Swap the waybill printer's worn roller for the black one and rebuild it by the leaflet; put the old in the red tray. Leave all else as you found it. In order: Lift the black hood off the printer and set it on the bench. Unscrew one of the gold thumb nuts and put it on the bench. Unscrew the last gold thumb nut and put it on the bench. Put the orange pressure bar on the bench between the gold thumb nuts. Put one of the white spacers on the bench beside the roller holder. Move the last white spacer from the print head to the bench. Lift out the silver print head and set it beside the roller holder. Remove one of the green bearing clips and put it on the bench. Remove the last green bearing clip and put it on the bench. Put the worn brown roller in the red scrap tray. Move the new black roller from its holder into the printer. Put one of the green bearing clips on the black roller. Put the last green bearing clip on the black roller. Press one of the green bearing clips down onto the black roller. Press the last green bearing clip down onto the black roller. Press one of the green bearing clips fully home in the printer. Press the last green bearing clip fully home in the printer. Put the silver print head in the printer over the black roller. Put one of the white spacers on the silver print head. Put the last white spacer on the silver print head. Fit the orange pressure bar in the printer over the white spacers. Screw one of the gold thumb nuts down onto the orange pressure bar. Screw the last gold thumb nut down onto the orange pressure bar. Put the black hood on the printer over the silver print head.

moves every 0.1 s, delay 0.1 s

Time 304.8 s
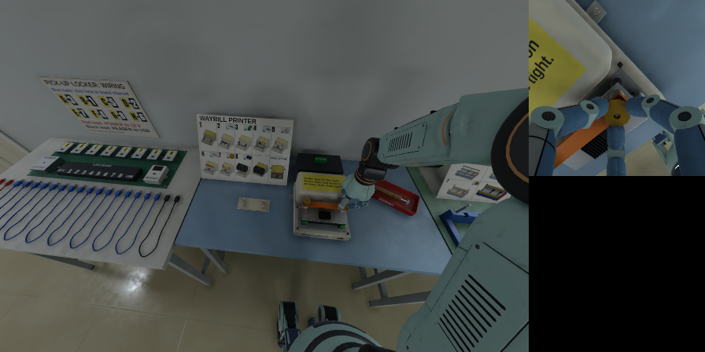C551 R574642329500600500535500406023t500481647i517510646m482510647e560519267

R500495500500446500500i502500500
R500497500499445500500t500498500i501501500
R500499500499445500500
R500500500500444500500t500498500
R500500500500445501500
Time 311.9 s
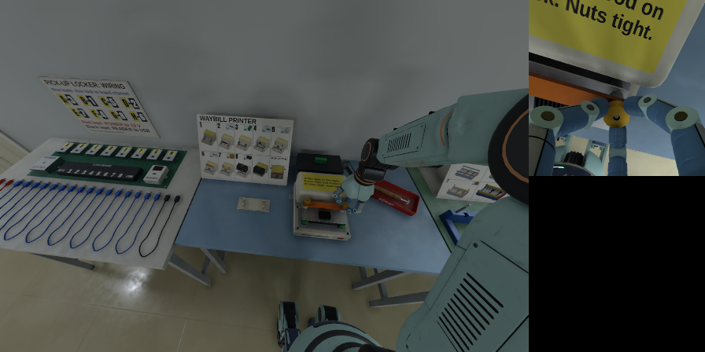C551 R574643329500600500595500468019t500482646i516507646m485510647e560519268

Rt500506497i490498495m508492495
R500499500t500501500i499500500m500500501
Rt500498500i502501500m498501500
Rt500496500i503503500m496501500
Rt500489499i509507499m491504499
Rt500485500i514511499m486506499
Ri511508500m489505500
Ri506505500m494503500
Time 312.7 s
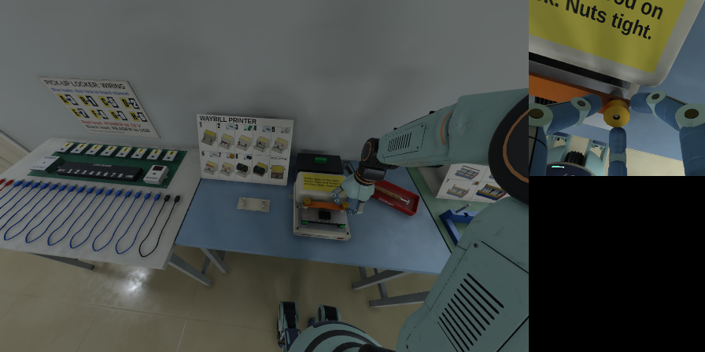C551 R574643329500600500594500467044t500469646i525514646m474515646e560519268

Rt500499500i505502501
Ri505502501
R500500500
R500499500i506502502
R500496501i506502502
R500490501
R499487505i505501501
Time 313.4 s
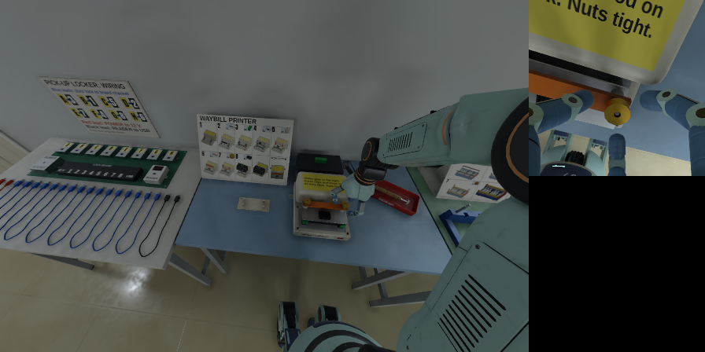C551 R574642329500600500594500467052t500466646i529518647m471517646e560518266

R497486513500499500500i502500500
R495488525500497500500i498499499
R493492538500496500500i497499499
R491497545499495500500
R491499548500495500500
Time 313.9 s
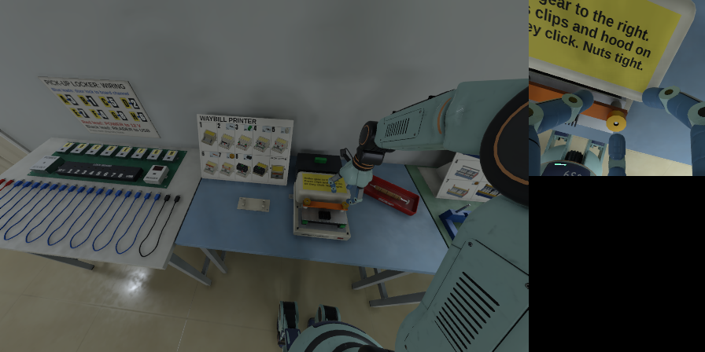C551 R572635342500600500596500471052t500466646i531517647m471517646e559523274

R491500549501495500500
R491501549501495500500i499500500
R491502548500495500500
R491503548500495500500
R491503547501495500500
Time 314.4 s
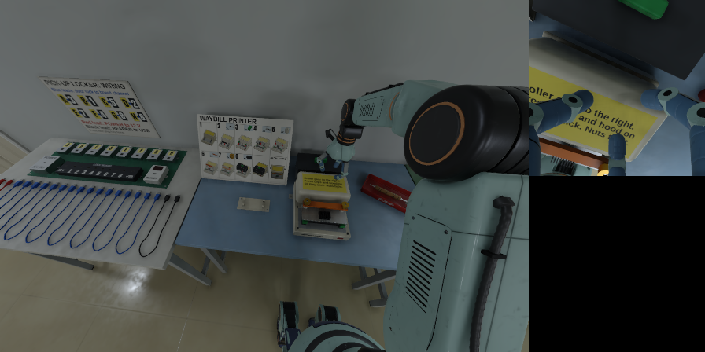C551 R567636368500600499598500481052t500466646i530517647m471517646e559538292

R491503545501495500500
R493503538501496500500
R495503527501497500500
R497501515
hold
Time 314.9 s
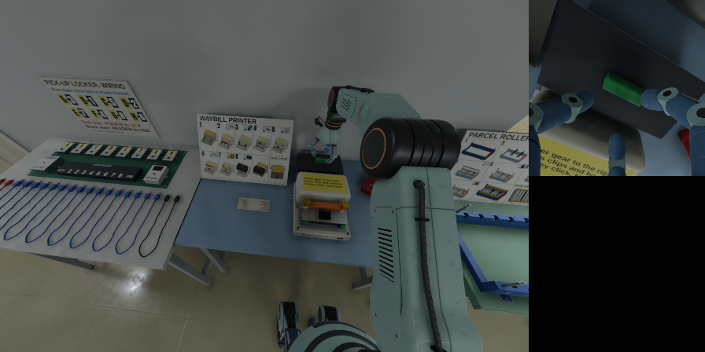C551 R564638388500600499599500488052t500466646i529517647m471517646e558555304

hold
R500500500
hold
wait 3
R500501500
hold
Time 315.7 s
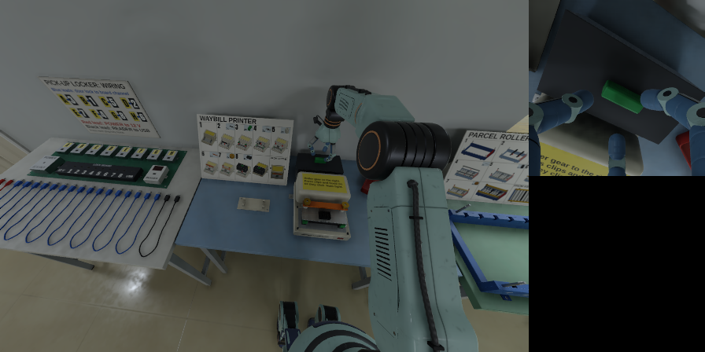C551 R563638388500600500599500488052t500466646i529517647m471517646e558555304

hold
hold
R502509502
R504519503500499500500
R503524502
R501523501
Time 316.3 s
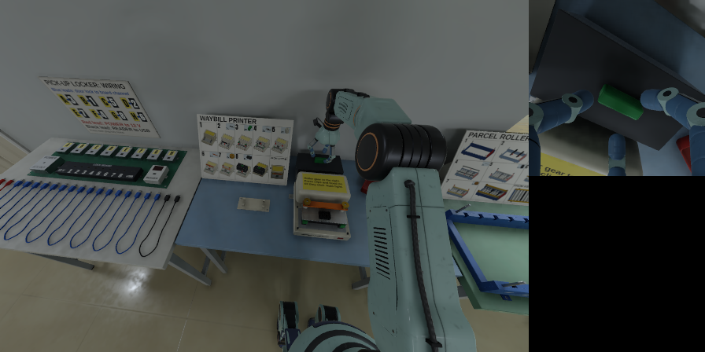C551 R564643389500600500599500489052t500466646i529517647m471517646e558558306

R500514500
hold
hold
R500500500
Rt500504500i496497500m504498500
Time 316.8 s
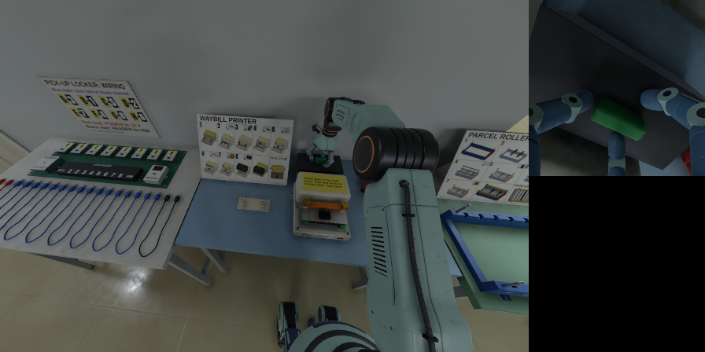C551 R565648389500600500599500489052t500466646i529517647m471517646e558559306

hold
Rt500504500i496497500m504498500
Rt500504500i496498500m504497500
Rt500499500i496498500m504497500
Rt500499500i496498500m504497500
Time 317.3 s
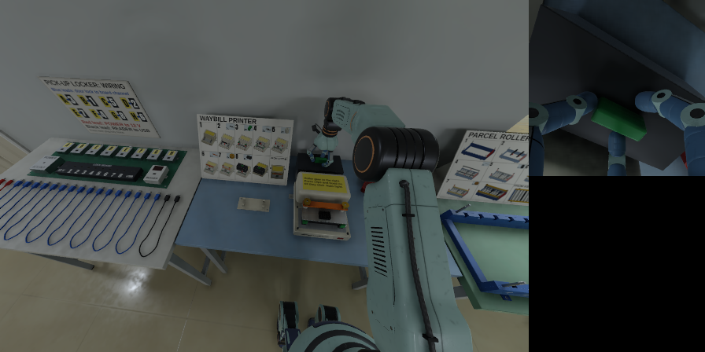C551 R564648389500600500599500489040t500471646i524514647m476514646e558559306

R500500500i496498500m504498500
Ri496498500m504498500
Ri496498500m504498500
Ri496498500m504498500
Ri496498500m504498500
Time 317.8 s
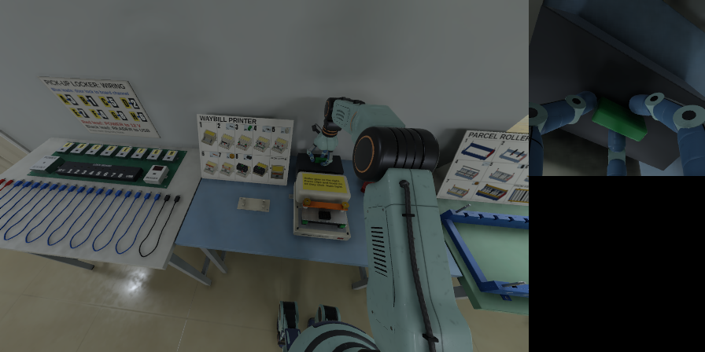C551 R564648389500600500599500489032t500470646i518511647m482510646e558559306

Ri496497500m504498500
Ri496497500m504497500
Ri496497500m500499500
Ri495498500
Rt500502499i497499498m504498498
Rt500508498i490495495m511494495
Rt500513496i485492490m518491491
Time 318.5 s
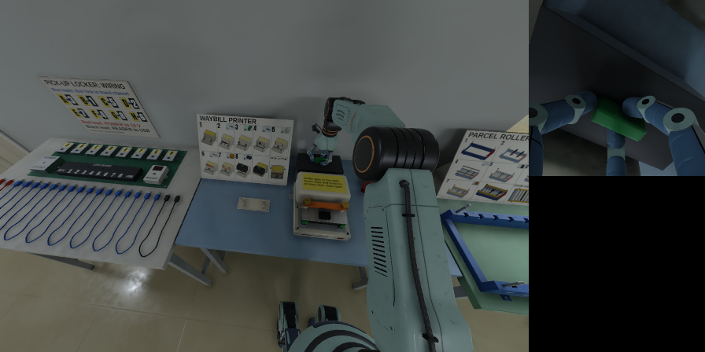C551 R564648389500600500599500489025t500471646i513507647m485508647e558559306

R500498500
R500490500
R500480500
R500471500t500511496i483492490m517491490
R500467499t500513495i481491488m519490488
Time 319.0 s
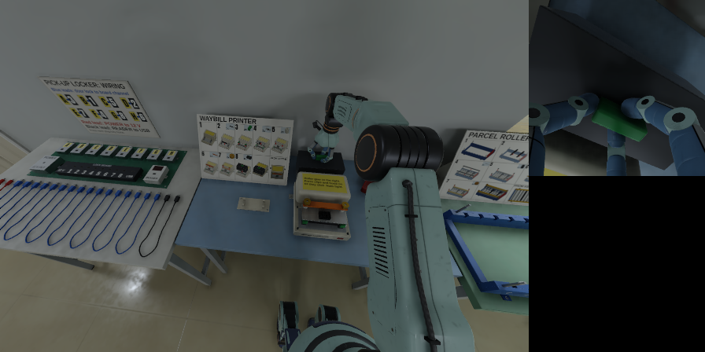C551 R564641389500600500599500489022t500472646i513506646m486508646e558557305

R500465499t500515494i479490487m521489487
R500464500
R500464500
R500465499
R499459493
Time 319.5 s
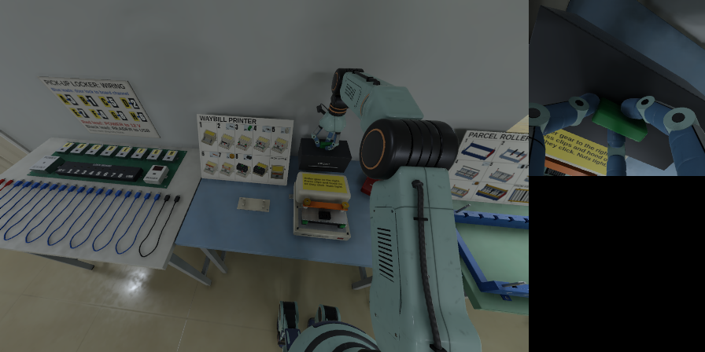C551 R564621389500600500599500489022t500473646i512506646m486507646e558552302

R498455485
R496460470
R495474455
R494486446
R493494443
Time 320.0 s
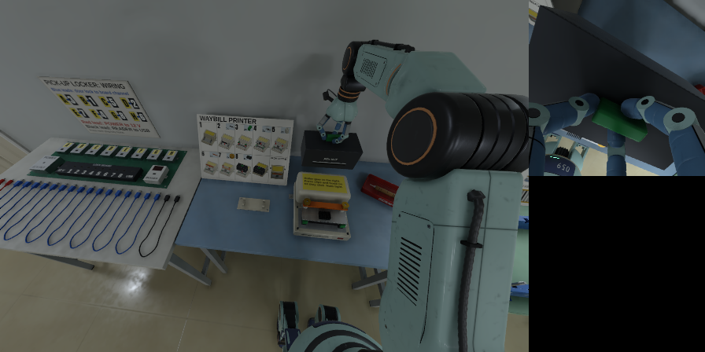C551 R562605371500600500599500489022t500473646i512506646m486507646e556531284

R493501444
R493504446
R494507446499501501500
R494509446
R494511447
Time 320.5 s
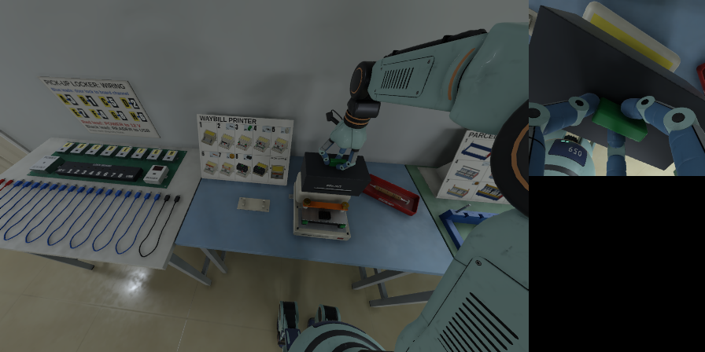C551 R558608341500600500599500488022t500473646i512506646m486507646e554515259

R494511452
R496509464
R497506476
R498503489i480491487m522490486
hold
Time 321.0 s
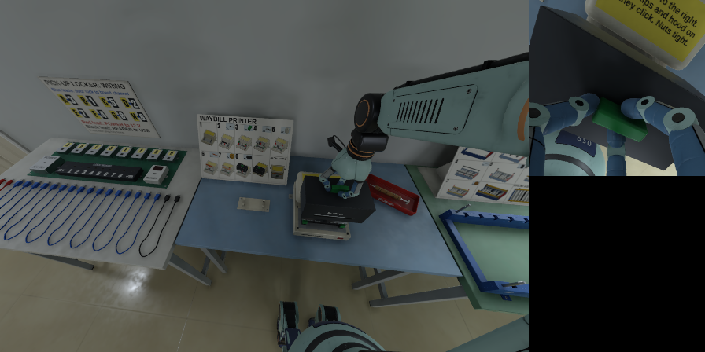C551 R556612324500600500599500488022t500473645i512507646m486507646e554510246

R500500500
hold
R500500500
R500503500500501500500
R499508500
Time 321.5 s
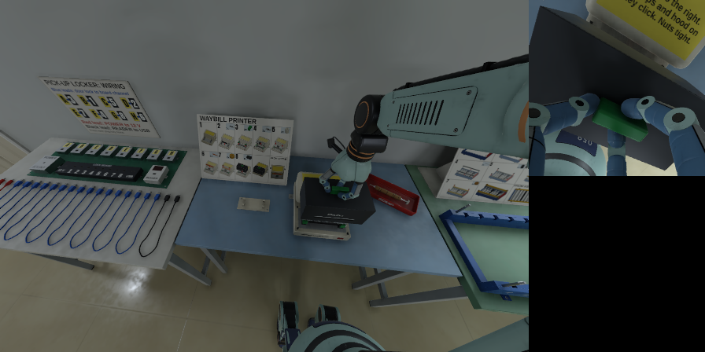C551 R556613324499600500599500488022t500473645i512507646m486508646e554510246

R499513500
R499518500
R500523499
R500528500
R500530500
